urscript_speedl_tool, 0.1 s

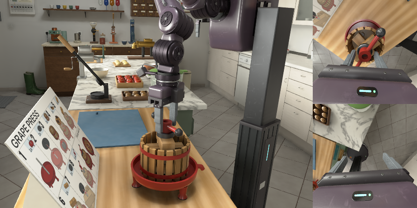R 291 105 1697, 0 100 0, 76 0 65, 110. L 36 301 735, 1 100 0, 62 0 79, 56. Base. Camera 500, 1 31 95, 100 -3 0

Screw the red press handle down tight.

speedl(in_tool([0.000, 0.000, 0.000, 0.00, 0.00, 0.00]), a=5) # right
rq_move(0) # right
speedl(in_tool([0.000, 0.000, 0.000, 0.00, 0.00, 0.00]), a=5) # left
rq_move(204) # left
set_base([0.000, 0.000, 0.00])
